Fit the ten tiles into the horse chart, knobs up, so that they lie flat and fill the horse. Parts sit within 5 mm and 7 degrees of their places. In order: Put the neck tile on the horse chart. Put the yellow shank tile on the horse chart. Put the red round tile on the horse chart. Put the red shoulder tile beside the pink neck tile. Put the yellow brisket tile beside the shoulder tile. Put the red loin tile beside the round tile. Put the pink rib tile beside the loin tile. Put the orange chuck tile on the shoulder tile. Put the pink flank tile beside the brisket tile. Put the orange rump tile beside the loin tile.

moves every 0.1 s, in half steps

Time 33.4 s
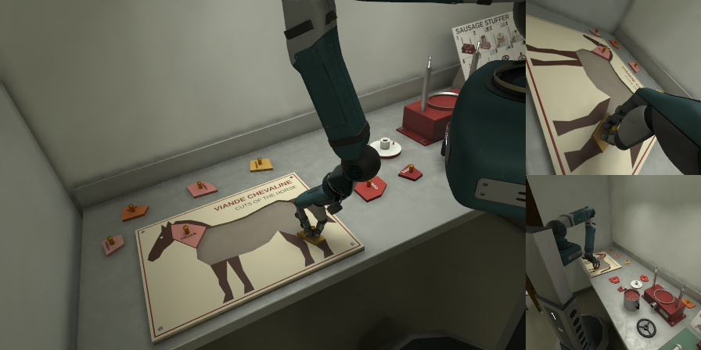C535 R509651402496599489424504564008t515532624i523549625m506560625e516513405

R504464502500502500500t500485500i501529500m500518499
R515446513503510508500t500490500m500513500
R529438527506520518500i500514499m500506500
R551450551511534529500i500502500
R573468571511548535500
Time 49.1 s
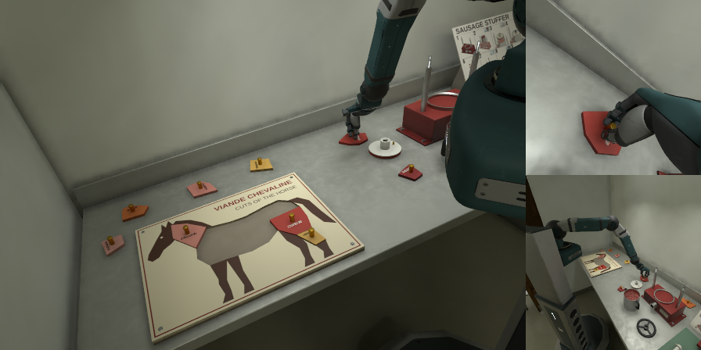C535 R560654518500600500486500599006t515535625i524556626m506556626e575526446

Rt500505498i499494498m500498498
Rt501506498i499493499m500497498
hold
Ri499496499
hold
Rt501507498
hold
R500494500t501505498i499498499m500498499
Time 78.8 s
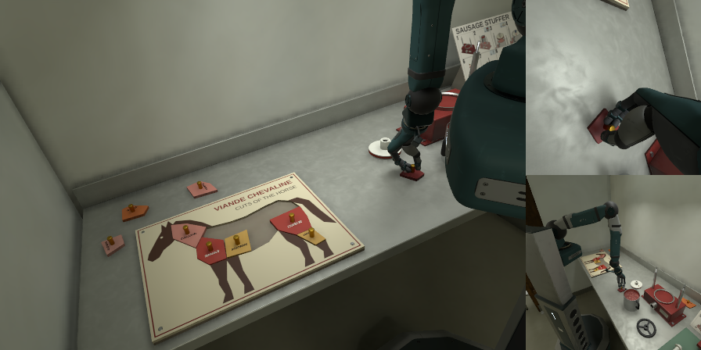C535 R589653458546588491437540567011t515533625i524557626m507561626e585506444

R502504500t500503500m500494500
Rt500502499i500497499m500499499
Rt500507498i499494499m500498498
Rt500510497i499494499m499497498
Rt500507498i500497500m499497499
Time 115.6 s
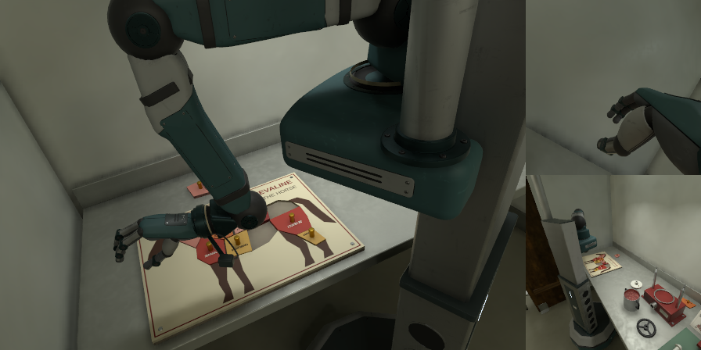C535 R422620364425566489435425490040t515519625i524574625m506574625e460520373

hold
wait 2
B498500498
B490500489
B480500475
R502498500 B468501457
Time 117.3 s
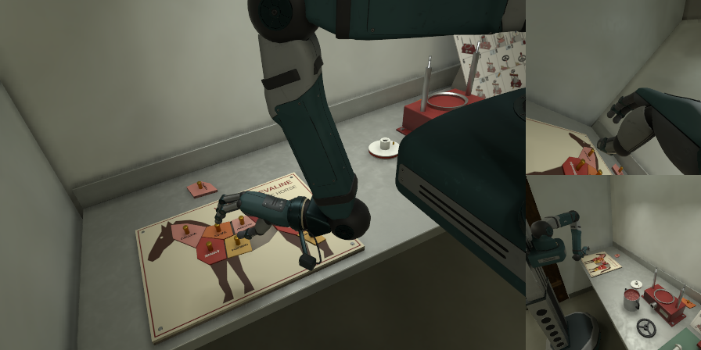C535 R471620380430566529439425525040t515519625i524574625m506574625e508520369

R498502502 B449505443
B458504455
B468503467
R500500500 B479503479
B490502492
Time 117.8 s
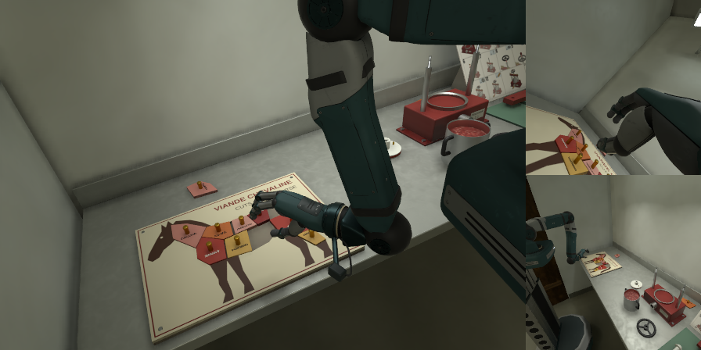C535 R486620379436566540444425535040t515519625i524574625m506574625e521520363

R498500500 B502502498
R498500500 B513502496
B525502488
B535501479
R500502504 B545500473
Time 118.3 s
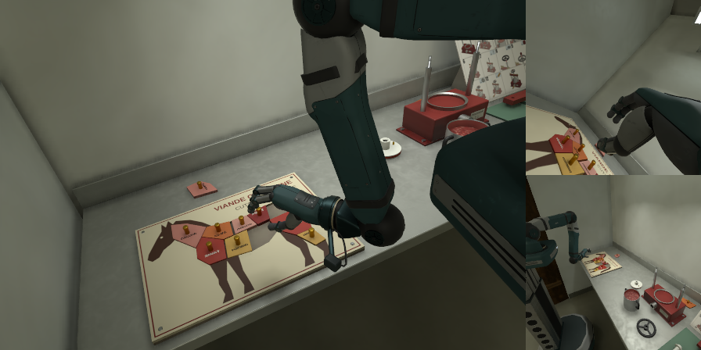C535 R485620387436566540444425534040t515519625i524574625m506574625e520520370

B553500471
B560499471
B565498468
B569497467
B571497468
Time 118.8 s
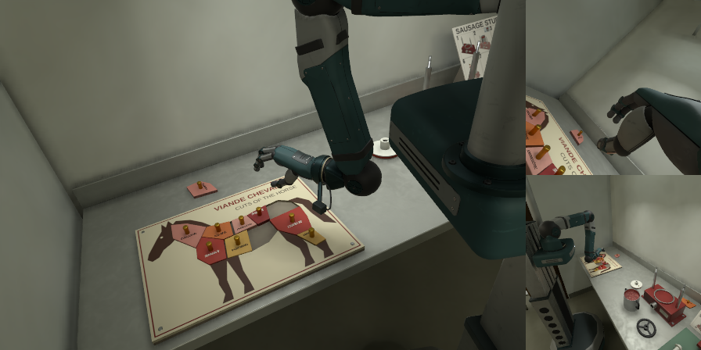C535 R487620427439566544447425539040t515519625i524574625m506574625e521520407

B571497470
B569497472
B566497475
B560497478
B553497481
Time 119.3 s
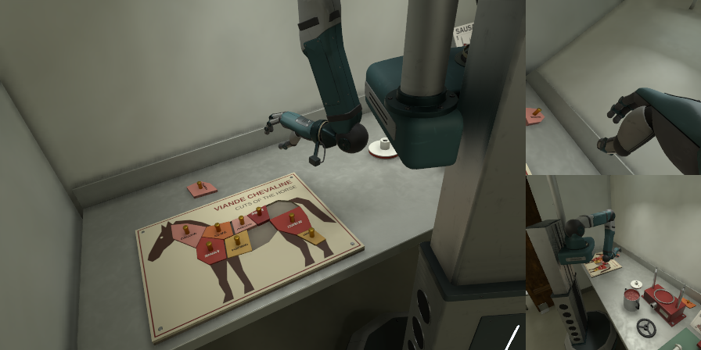C535 R494620471443566549450425543040t515519625i524574625m506574625e526520448

B544497485
B534498490
B523498496
R500498496 B512498499
hold
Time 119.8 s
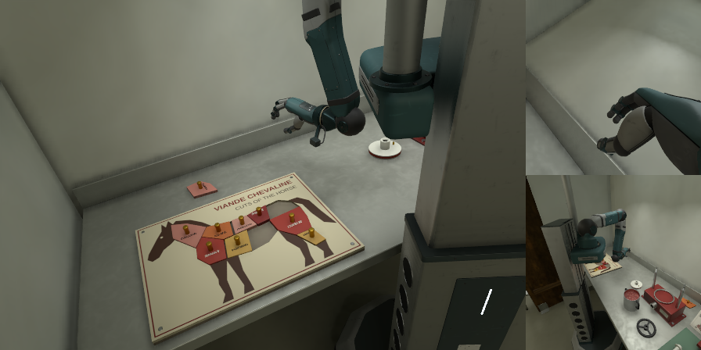C535 R499620490445566551452425545040t515519625i524574625m506574625e529520466

hold
hold
hold
R498500500 B500500500
R484504496497498506500
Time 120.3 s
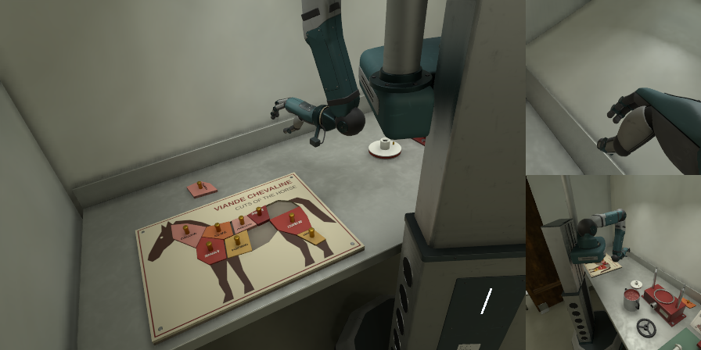C535 R498620490445566551452425545040t515519625i524574625m506574625e529520466

R463510493491494511500
R439516490481492516500
R420520487474490521500
R404524485465488517500
R394526484457490510500
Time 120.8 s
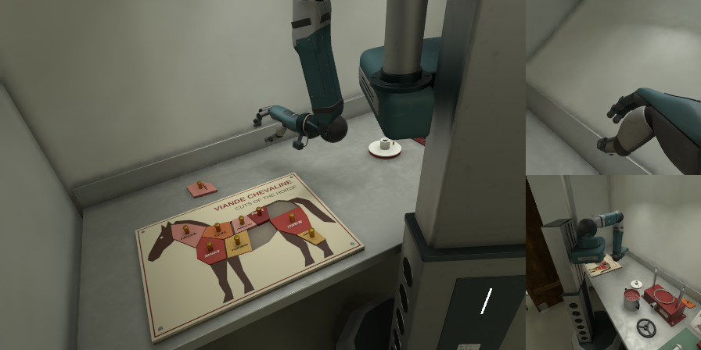C535 R481625486433565535459428556040t515519625i524574625m506574625e524524460

R390522484447492497500
R392520484440496486500
R396518486439500474500
R402516487440504464500
R409514491442506455500
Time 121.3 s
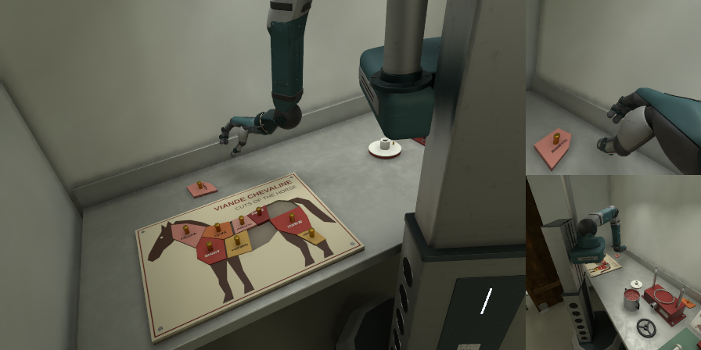C535 R454631481443582495451470582040t515519625i524574625m506574625e519513451

R415514492445510451500
R425512493449510449500
R435510496457512450500
R449510497466510457500
R462510498474508464500
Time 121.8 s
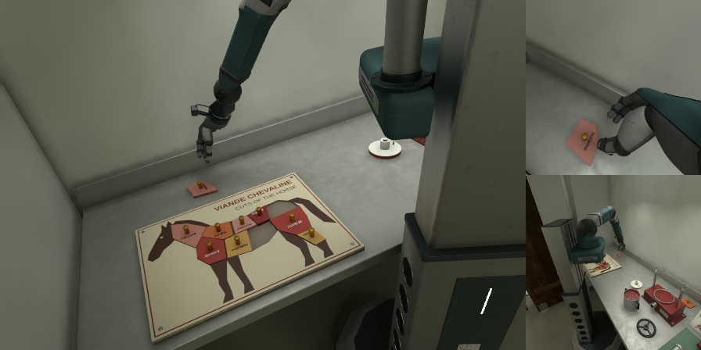C535 R436635478477590462458526587040t515519625i524574625m506574625e516517446

R474506498484506475500
R484504500489504485500
R492502499493502491500
R496500500
R498500500
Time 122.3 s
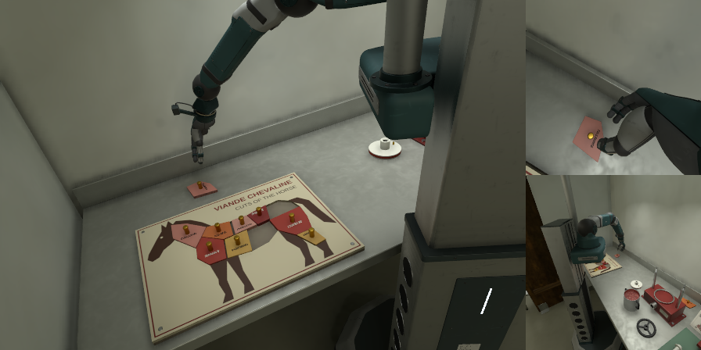C535 R432636477489588454466540585040t515519625i524574625m506574625e515527446

hold
hold
R497518490t501507500i500496500m500495500
R494538480500498500500
R493556473500496500500t500506500i500496500m500495500
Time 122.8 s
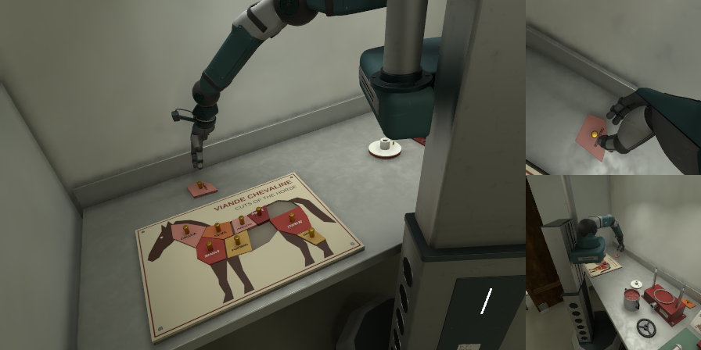C535 R431641475489588454465540585030t515525625i524571625m506570625e514531445

R491560471500494500500t500505500i500496500m500495500
R493556473500494500500t500505500i500496500m500495500
R494546476t500505500i500496500m500495500
R496530484500498502500t500505500i500496500m500495500
R499520490t500505500i500496500m500495500
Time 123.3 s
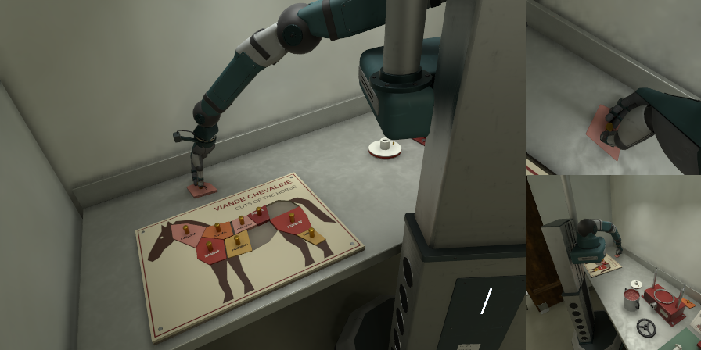C535 R429653469491588454462540584016t515532625i524564625m506562626e514544442

R500508496t500505500i500496500m500494500
Rt500500499i500495500m500501500
Ri500495500
Rt500501499i500495500
Rt500501500i500495500
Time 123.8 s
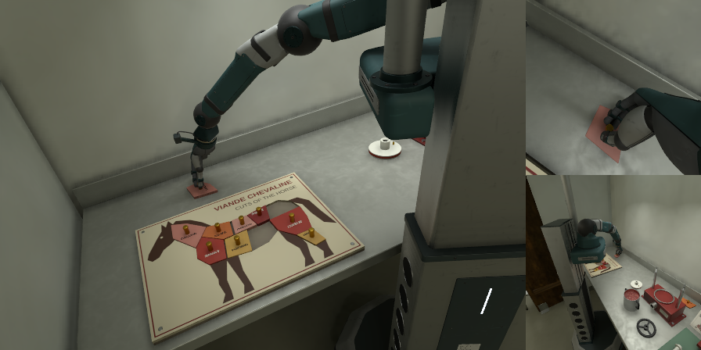C535 R429653469490588454462539584012t515532624i524557625m506560625e514545441

Rt499500500i500495500
Ri500495500
Rt500502500i499499500m500501501
Rt501507499i499499499m500499500
Rt501510497i499498498m500498499
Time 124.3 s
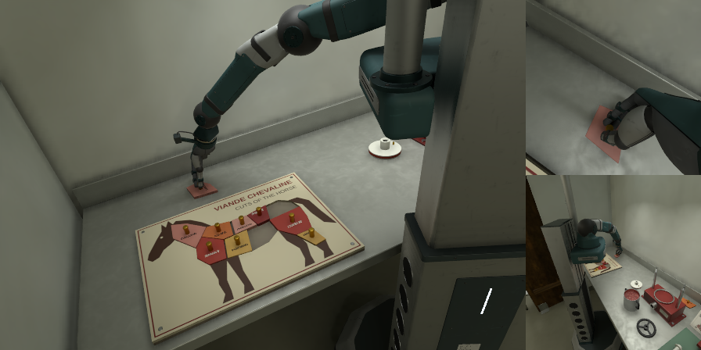C535 R429653469490588454462539584009t515533624i524554625m506560624e514545441

hold
R500498498t501509498i499496499m500497500
R500490498t501508498m500497500
R502474498m500496499
R504456496m500495498
R507430491496506498500
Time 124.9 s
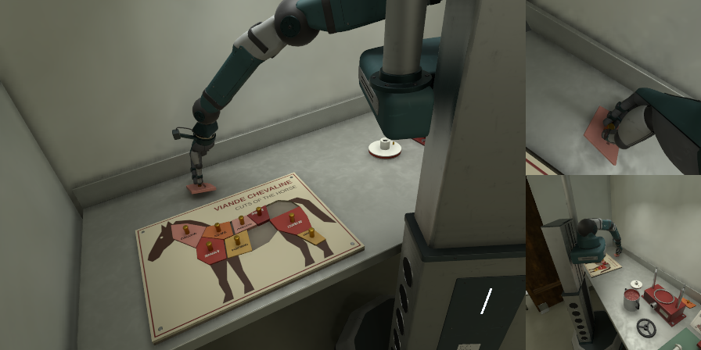C535 R429649469490588454462539584006t515535624i524554626m506559625e513538442

R515414485491514495500
R529410467485528489500
R547420449479542486500
R558440436476554480500
R564458432478558476500
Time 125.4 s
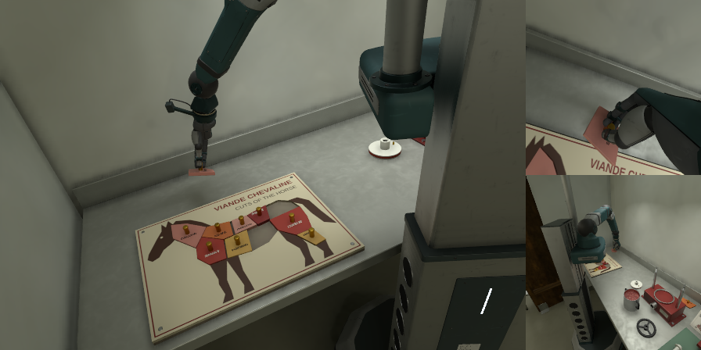C535 R438629459483582446491553584006t515536624i524554625m506559625e514511439

R567476427479560472500
R569488423483562469500
R569498423487562467500
R567502421493560465500
R567506419496560462500
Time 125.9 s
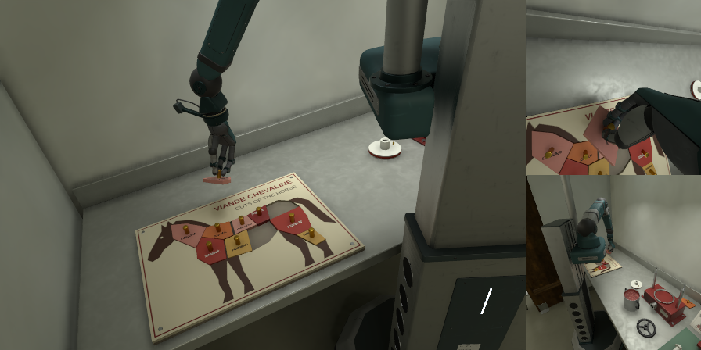C535 R455626439474581448548558566006t515536624i524554625m506559625e514500430

R569512419502558460500
R569518419508556459500
R565524420514552460500
R559530424519546464500
R552538435519536468500
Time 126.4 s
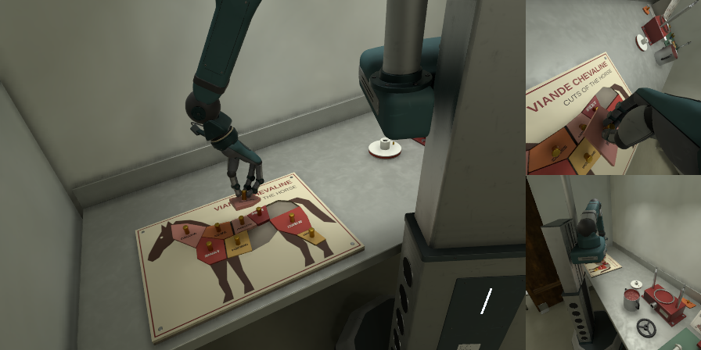C535 R472631419481593467588530536006t515536624i524554625m506558625e510502417

R538546454516526476500
R525550471513516485500
R513542487505508491500
R506528495
R502514502
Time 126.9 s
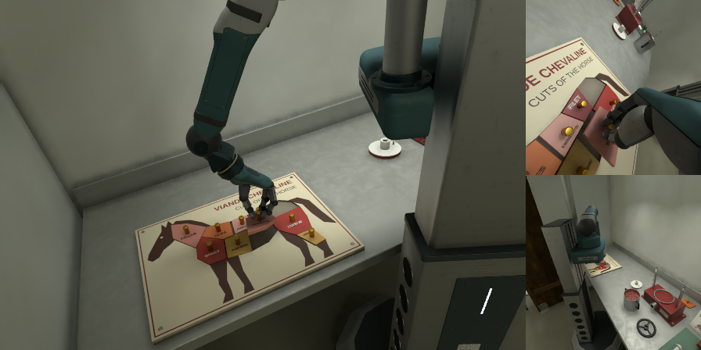C535 R478642412490597478595515526005t515536624i524554625m506558625e507513411

R500506502
hold
R500500500
hold
hold
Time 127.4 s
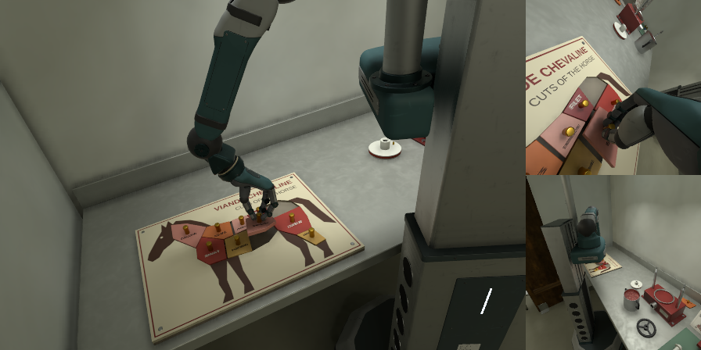C535 R478643412490597478595516526005t515536624i524553625m506558625e507514411

R500510496496494500500t500503500
R497520490494488499500t500502500i500498499m500498499
R499522492494490499500t500501500
R500518496t500502499
R502514500
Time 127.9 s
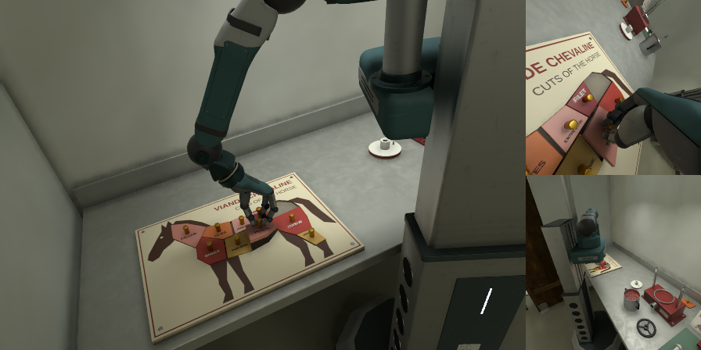C535 R477647411492596475594516531005t515535624i524553625m507558624e506518410

R500510502
R500508504t500502500
R500508504i500499500
R502508502
R502508498500500500500m500499500
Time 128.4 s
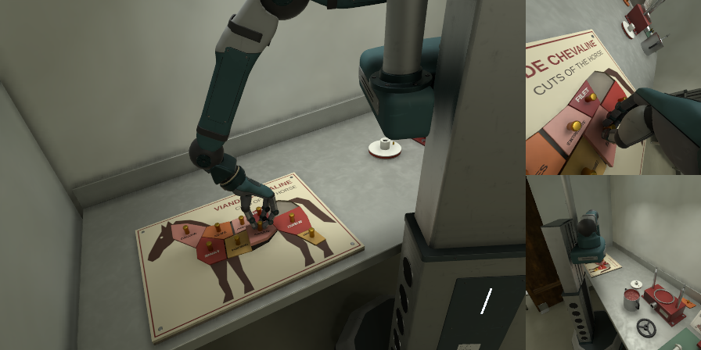C535 R478649412492596474594516531005t515535624i524552625m507558624e506520411

R502510496i499499500
R499508494500498500500
R499506494
R500506496m500498499
R500508498
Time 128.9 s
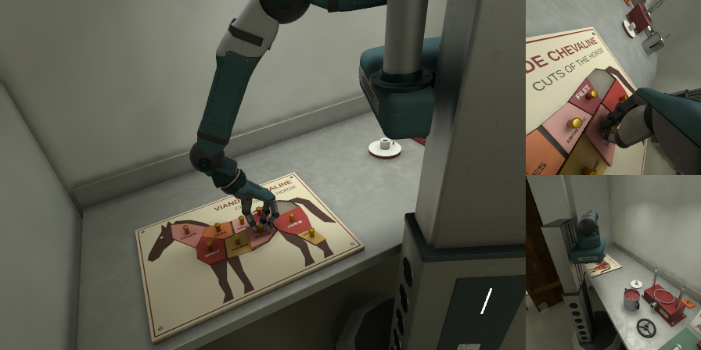C535 R478651410492596474593516532005t515535624i523551625m507558625e506522410

hold
hold
R500504500
R500502500
R502500502
R504502502
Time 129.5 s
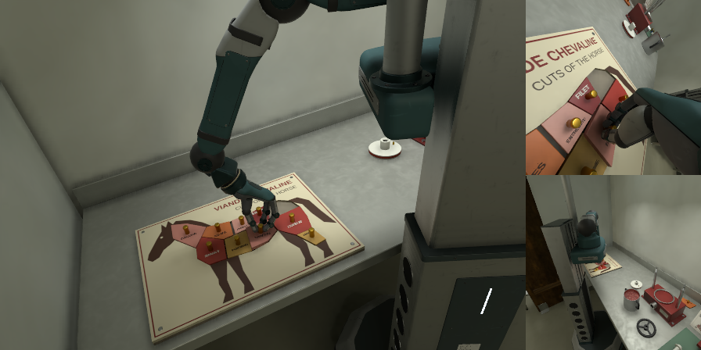C535 R478651410492596474593516532005t515535625i523551625m507558624e506521410

hold
R504504502
R504506500
R502510500
hold
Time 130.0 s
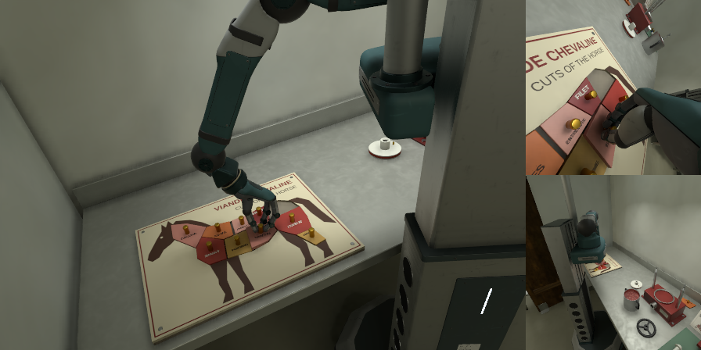C535 R478651411492596474593516532005t515533625i523549624m507557624e506521410

hold
R500508498t500504499m500501501
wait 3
R500506500i501502501
R500504500t500501499i501507501m500502500
R500500500t500498500i502511501m500505500
R500492500t500496500i501512501m500505500
R502476502i501512501
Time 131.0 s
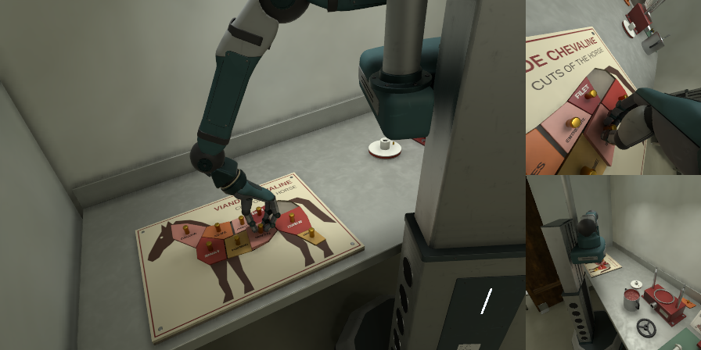C535 R478650410492596474593516532013t515532624i524559625m507562625e506521410

R502464502t500498500
R502472502i500502500
Ri499499500
hold
hold
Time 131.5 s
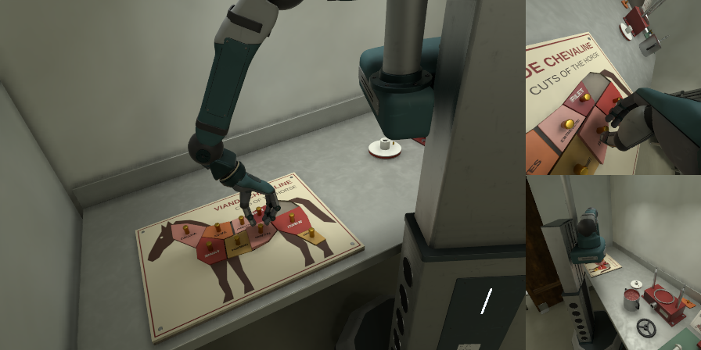C535 R478645410492596474593516532018t515530624i524563625m507563625e507516410

R500482500494490505500t500491500i500509500m500509500
R500466502487476511500i500509500
R500464504478460520500
R502476504475448529500
R500484504475438533500
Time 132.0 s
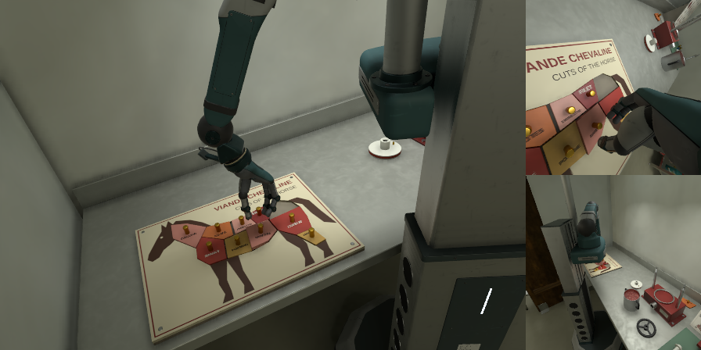C535 R478639410488589456575537555035t515522624i523572625m507572625e509505412

R500490504477432534500
R498494502483430534500
R498494502487430533500
R498496500491428533500
R498496498497428532500
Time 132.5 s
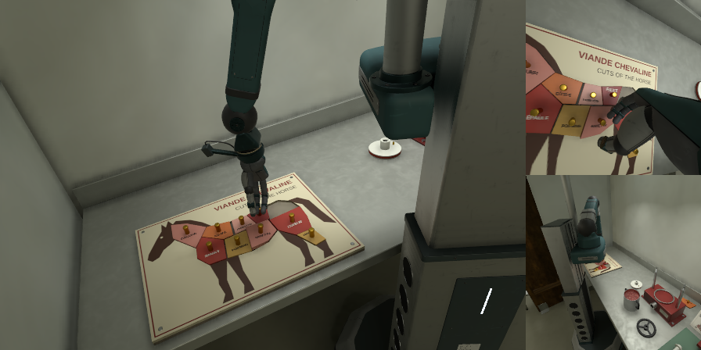C535 R478637410497580440516560579036t515522624i523572625m507572625e512496415

R498496498501428532500
R496496498505426532500
R498496496509426531500
R498496496513428531500
R497496494517428531500
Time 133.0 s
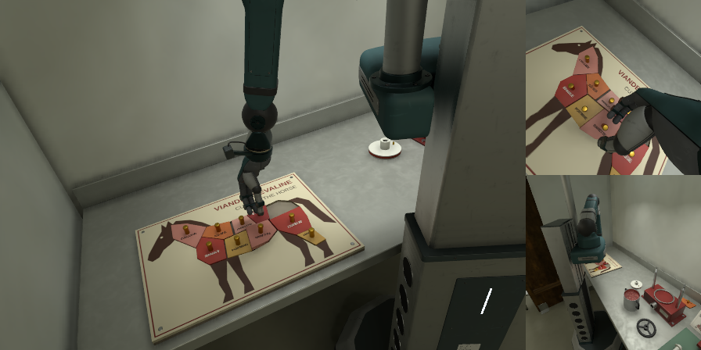C535 R477636410512586450449549571036t515522624i523572625m507572625e514493416

R497496492521428530500
R499496492525430528500
R501496492527432528500
R503498490529434527500
R503498490531438525500
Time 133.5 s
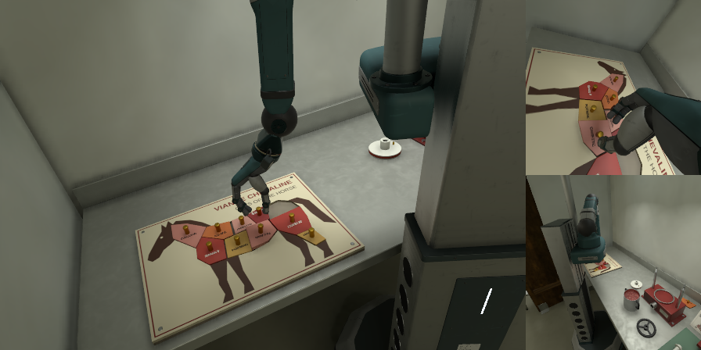C535 R477636409511597480407517532036t515522624i523572625m507572625e514493413

R503498490528448521500
R501498492526458520500
R501500494519468514500
R502500496515478511500
R502500496509488505500
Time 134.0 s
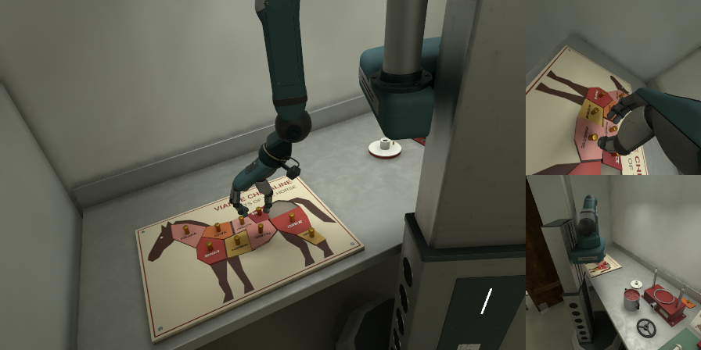C535 R477635409501600501400501503036t515522624i523572625m507572625e513495411

R502502498504494504500
hold
R502500500
hold
hold
R502526500t500506500i500496500m500495500
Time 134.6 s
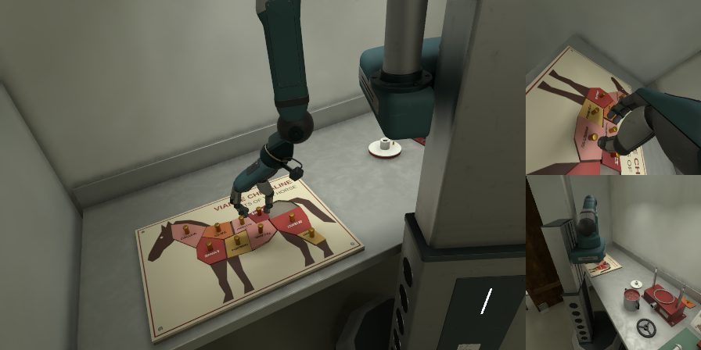C535 R477636409500600502400500501035t515522624i523572625m507572625e513495411

R504552500
R504564500t500505500i500496500m500495500
R504560500t500504500i500496500m500495500
R504546500t500504500i500496500m500495500
R502528500t500504500i500496500m500495500
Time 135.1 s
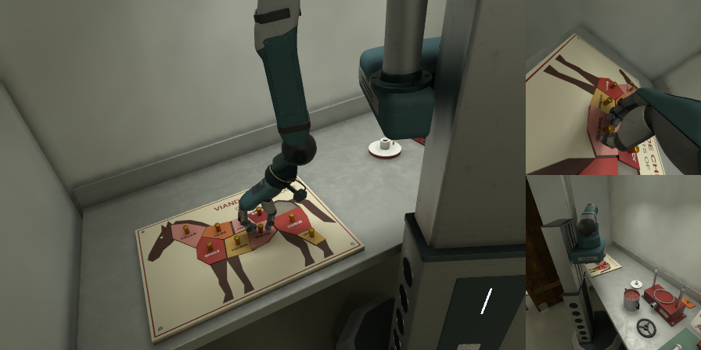C535 R478650409500600502400500501019t516530624i523565625m507563625e508509411

R500512500t500504500i500496500m500495500
Rt499504500i500496500m500495500
Rt499504500i500496500m500495500
Rt500504500i500496500m500495500
Rt500505500i500496500m499500500
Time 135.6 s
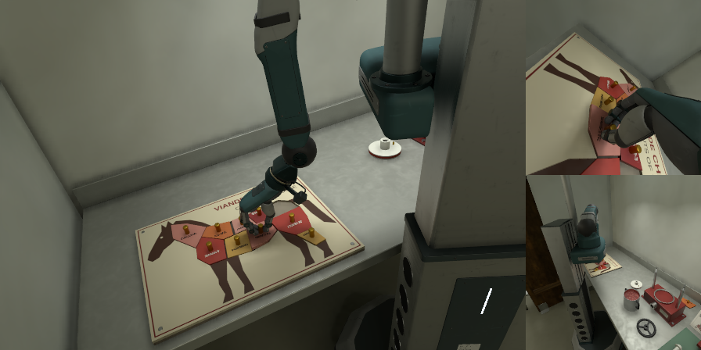C535 R478651409500600502400500501009t515535625i523559625m507558626e508510411

Rt500500499i500496500m500500499
Rt500499499i500496500
Ri500496500
Ri500496500
Ri500498500
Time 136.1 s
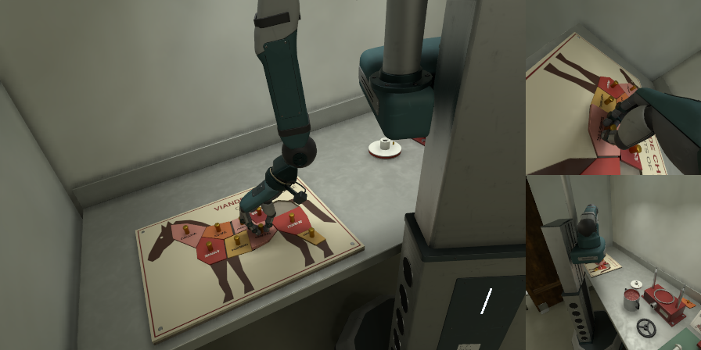C535 R478651409500600502400500501007t515534624i524553625m507559625e508510411

Rt500504499i500499499m500498499
R500500500t501505499m499497499
Rt500504499
R500494500
R500488502m500497499
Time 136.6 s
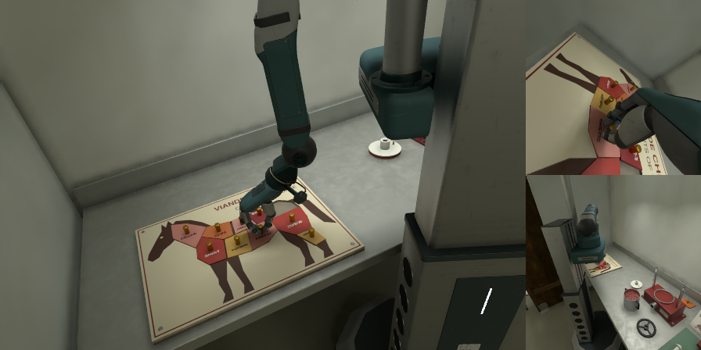C535 R478650409500600502400500501005t515536624i524553625m506559625e508510411

R498484502498502500500
R498482504498504500500
R498484504498504500500
R498490502t500504499
Ri499499500m500496498
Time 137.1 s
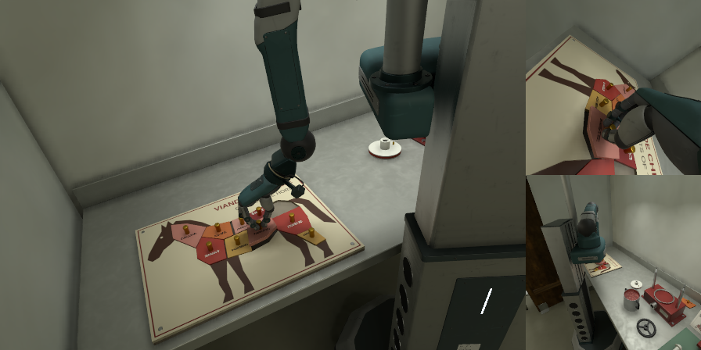C535 R478647409500600501400500504005t515536624i524553625m506558625e509507412

Rt500505499
Ri499498500
Ri500498499m500495498
Rm500496498
R502502498508490499500m500496499
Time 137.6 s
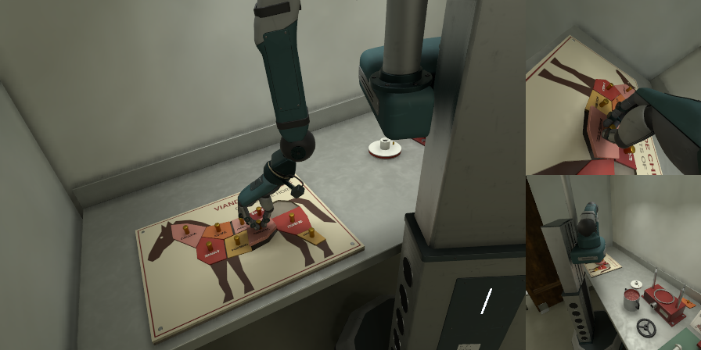C535 R478647409500600501400500503004t515536624i523552624m507558625e509506412

R501504494514480499500t499504499
R501510494512482499500t499503499i500500501m500497499
R500512498
R500512500
R500508498t500503499
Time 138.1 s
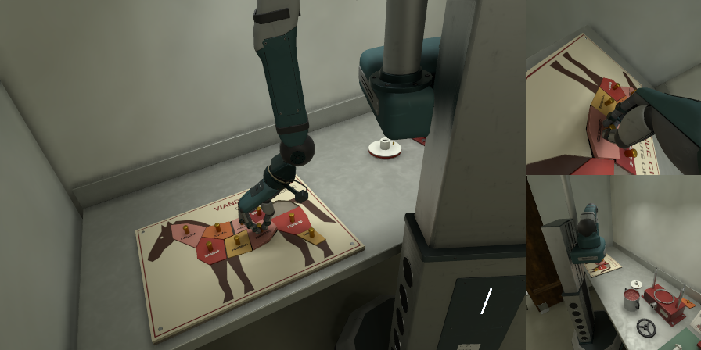C535 R478650409500600507400501493005t515536624i524552625m507558626e508509410

R500506496
hold
R502504500i500500499
R502504500t499502499
R502504502t499502500
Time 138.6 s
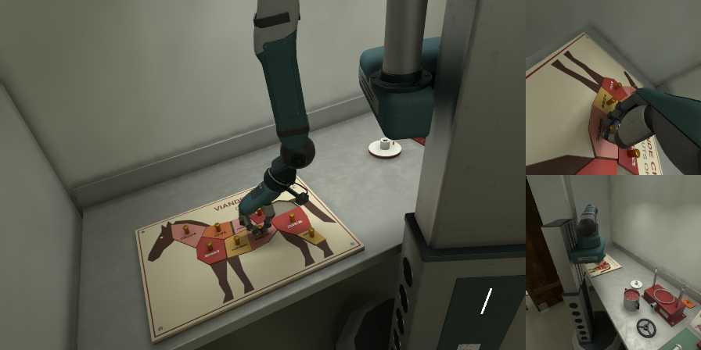C535 R478651408500600507400500493005t515535624i524553625m507558626e508510410

R500502502
R500502502
hold
hold
R500502500
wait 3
Rt500502499m500499499
Rt500501500m500499500
Rt500498500i500502500m500502500
Rt500495500i500505500m500504500
Rt500489500i500512501m500511500
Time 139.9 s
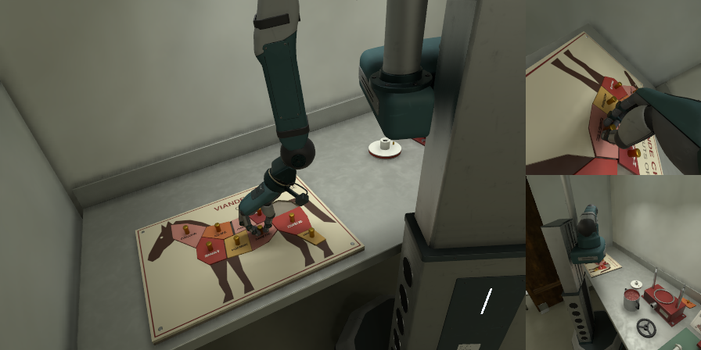C535 R478652409500600507400500493009t515533624i524555624m507560625e508511410

Rt500486500i500516501m500515500
R500500500i500515501
Ri500510500
hold
hold
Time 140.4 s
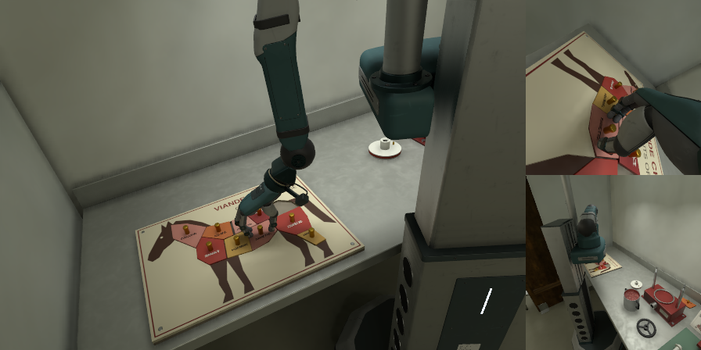C535 R478652409500600507400500493040t515519624i524573625m507574625e508511410

hold
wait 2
R500498500
R500488500
R502472502
R505458512500504504500
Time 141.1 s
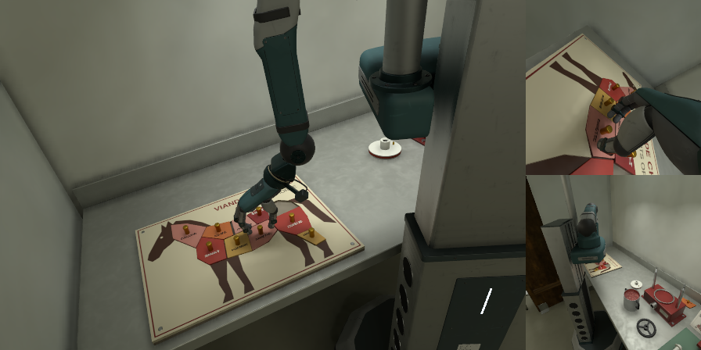C535 R478648409500600508400500494040t515519624i524574625m507575625e508508411

R511446531501508512500
R522450558502516522500
R532466587503524534500
R540486609506530540500
R545498616510532541500
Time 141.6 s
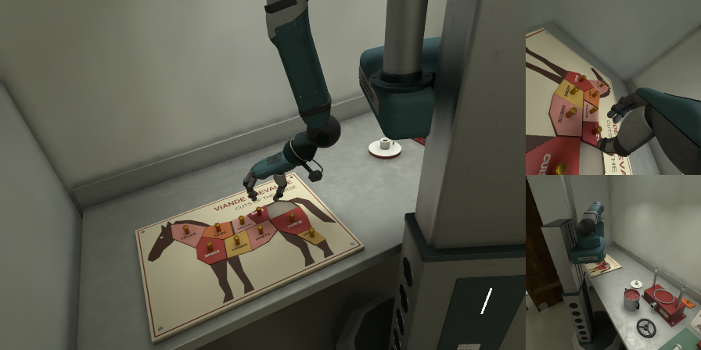C535 R484639428476596512404475512040t515519624i524574625m507575625e510506423

R549502618512532539500
R551504618514534537500
R555504617513534533500
R559502617513536527500
R565500614512536521500
